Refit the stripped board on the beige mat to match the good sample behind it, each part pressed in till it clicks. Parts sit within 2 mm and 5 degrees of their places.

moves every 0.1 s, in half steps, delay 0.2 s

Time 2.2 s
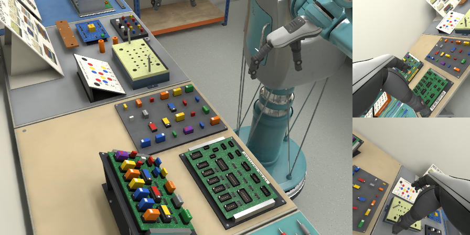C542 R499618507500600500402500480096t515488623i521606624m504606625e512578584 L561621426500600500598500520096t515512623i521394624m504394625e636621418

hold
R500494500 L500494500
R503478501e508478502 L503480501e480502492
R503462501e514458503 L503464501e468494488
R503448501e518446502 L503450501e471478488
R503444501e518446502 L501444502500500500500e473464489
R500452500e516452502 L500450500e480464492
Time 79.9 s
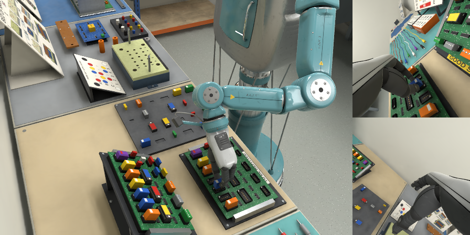C542 R484598482500600500410500457096t515488623i521606624m504606625e484557563 L530683391502600493454507589001t515464624i516441625m507455563e589642431

L500508500
hold
hold
hold
Lt501495498i501506498
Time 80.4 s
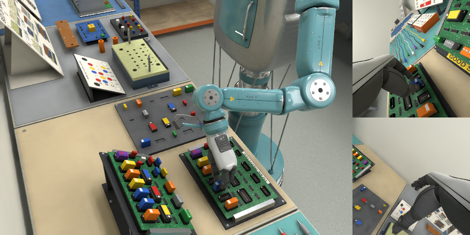C542 R484598482500600500410500457096t515488623i521606624m504606625e484557563 L530685391502600493454507588001t516464624i516441625m507455563e589643432

Lt499500500i500501500
Lt500501500i500499500
Lt500501500i500498500
Lt501502500i500498500
Li500498500
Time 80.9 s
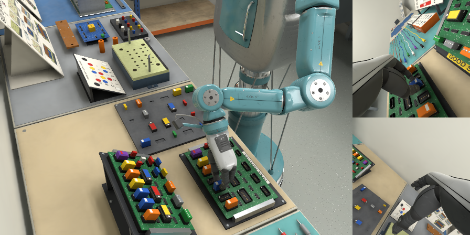C542 R484598482500600500410500457096t515488623i521606624m504606625e484557563 L530685391502600493454507588004t515466624i516439625m507455563e589643432

hold
Lt500502500m500501504
L500492500t499503500i499499500
L500474500m500501508
L500470500503514501500
L503482501506538501500i500499500
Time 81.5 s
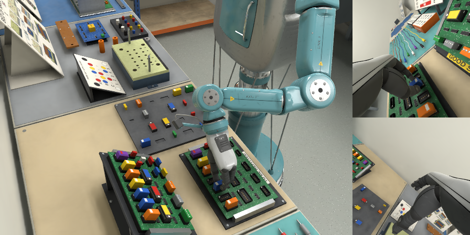C542 R484598482500600500410500457096t515488623i521606624m504606625e484557563 L530684391502600493454507588007t516469624i515437625m507456566e589642431

L507494500506556501500m499500502
L507498500506562501500m499500502e575464475
L506498501507564500500m500500502
L506498501509564499500m500500502
L504498499509562499500
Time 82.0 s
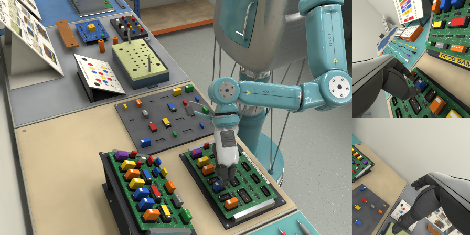C542 R484598482500600500410500457096t515488623i521606624m504606625e484558563 L531680391500600497493503600009t515470624i515435625m506457572e604635426

L504498499509562499500
L503498501508562497500
L504498502508562497500
L506498501507562496500
L504498499507562496500
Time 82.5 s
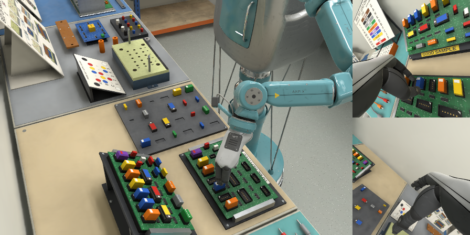C542 R484598482500600500410500457096t515488623i521606624m504606625e484557563 L532680392503600504548495587009t515470624i515435625m506457574e616621421

L503500501507562496500
L503500501504562495500
L503502501502550496500
L501510502501526497500
L502518499
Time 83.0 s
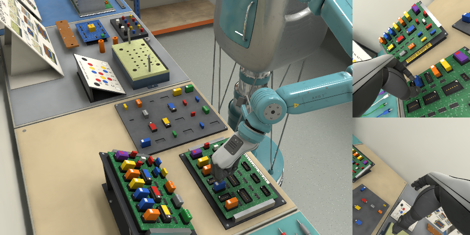C542 R483598482500600500410500457096t515488623i521606624m504606625e484557563 L533680392510599505587489548009t515470624i515435625m506457574e618611418

L503524498
L508530497t500501501
L512538497
L515542497499500503500i499494502
L518542498493498512500i498492503
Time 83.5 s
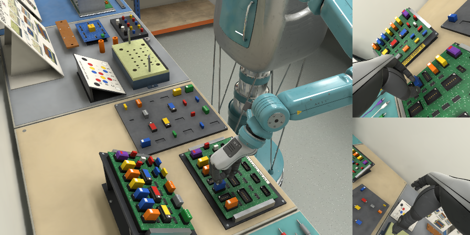C542 R484598483500600500410500457096t515488623i521606624m504606625e484557563 L533682392509600504590491542006t515471624i516441623m506457574e618613419

L518542502493498512500i498489504
L517540503498500504500i497486505
L517538501i497486505
Li497484505
Li496483504
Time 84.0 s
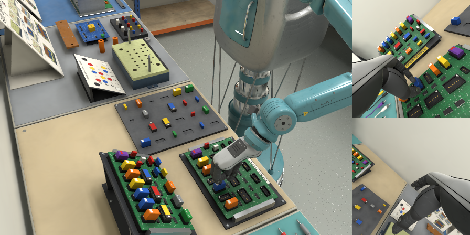C542 R484598483500600500410500457096t515488623i521606624m504606625e484558563 L532682391496600499590504542006t515471625i517443623m506457574e621610419

L510524505t500504499i496476503
L499496510t500508500i496470502
L473484525t500507500i497469501
L440484544i498477499
L422490560i501505499
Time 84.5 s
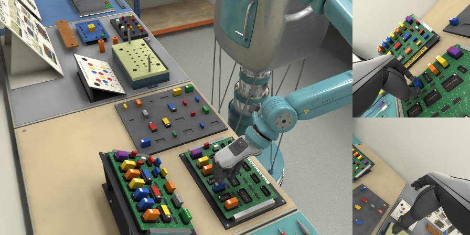C542 R484598483500600500410500457096t515488623i521606624m504606625e484558563 L533682392499600500591501542015t515474624i514431626m506457574e621608419

L417496564i502515500
L416498562i502515500
L415500560i501508500
L416500562
L416500562
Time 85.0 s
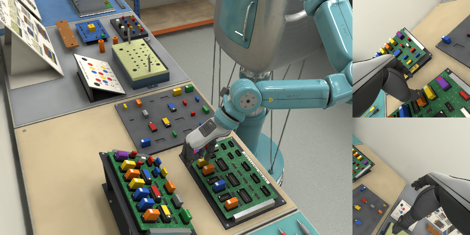C542 R484598482500600500410500457096t515488623i521606624m504606625e484557563 L512679408500600500590500543023t515479625i515425626m506457574e605631423

L416500562
L418500561
L420502560
L421508559
L436520549
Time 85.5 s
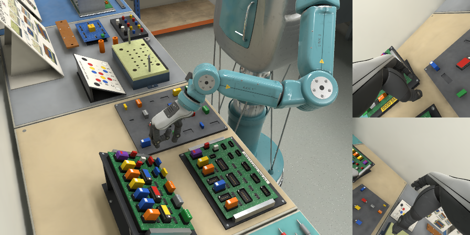C542 R484598482500600500410500457096t515488623i521606624m504606625e484557563 L490679425500600500590500543022t515479625i515427626m506457574e582641431

L462534530
L483534511
L497520502
hold
hold
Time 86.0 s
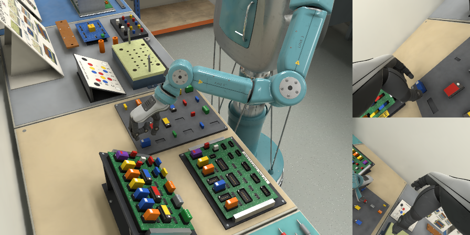C542 R484598482500600500410500457096t515488623i521606624m504606625e484557563 L478685433500600500590500543022t515479625i515427626m506457574e573645437

hold
L500510500
L502520499
L502522499
L500518500
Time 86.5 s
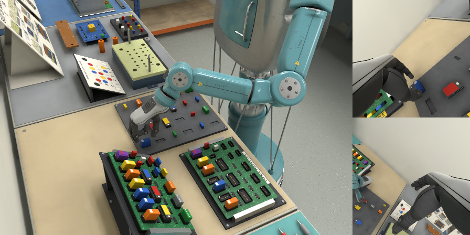C542 R484598482500600500410500457096t515488623i521606624m504606625e484557563 L479688433500600500590500543022t515479625i515427626m506457574e573645438

hold
hold
hold
Lt500495500i500507500
hold
Lt500495500i500507500
